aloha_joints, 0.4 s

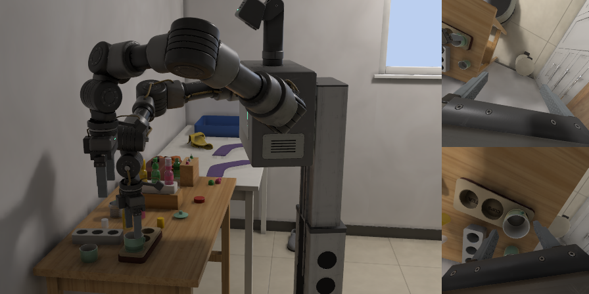R joints 87 -15 -112 70 -69 4 153, 482 80 93, 0 -1 -100, -40 92 -1, 74. L joints 131 45 -129 104 -76 25 142, 502 387 344, 0 0 -100, 0 100 0, 110. Torso joints 826. Camera 309 1539 733, -6 -96 -26, -100 7 0
[2.288, 0.790, -2.256, 1.817, -1.321, 0.435, 2.482, 1.00, 1.516, -0.267, -1.956, 1.222, -1.210, 0.073, 2.670, 0.67, 0.826]

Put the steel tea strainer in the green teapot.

[2.288, 0.788, -2.256, 1.817, -1.321, 0.435, 2.483, 1.00, 1.590, -0.094, -1.911, 1.405, -1.243, 0.075, 2.667, 0.67, 0.826]
